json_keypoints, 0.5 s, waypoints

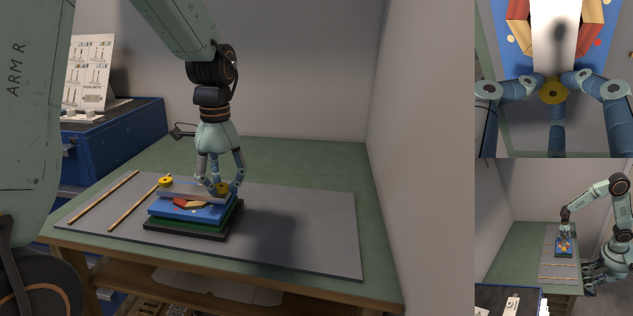R 398 -50 100, 0 0 -100, 88 -48 0, 25, tips 0 -20 146, 17 7 145, -17 16 146. Base. Camera -138 -256 417, 87 27 -41, 28 -96 -4
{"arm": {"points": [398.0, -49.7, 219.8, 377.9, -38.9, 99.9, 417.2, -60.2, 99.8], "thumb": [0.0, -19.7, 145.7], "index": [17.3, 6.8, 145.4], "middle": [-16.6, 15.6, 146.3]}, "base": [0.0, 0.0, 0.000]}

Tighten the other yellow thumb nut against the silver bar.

{"arm": {"points": [396.5, -50.5, 220.8, 371.1, -36.5, 101.0, 420.8, -64.2, 100.7], "thumb": [0.0, -27.1, 145.8], "index": [23.6, 11.5, 145.8], "middle": [-23.0, 18.2, 146.3]}, "base": [0.1, 0.0, 0.000]}
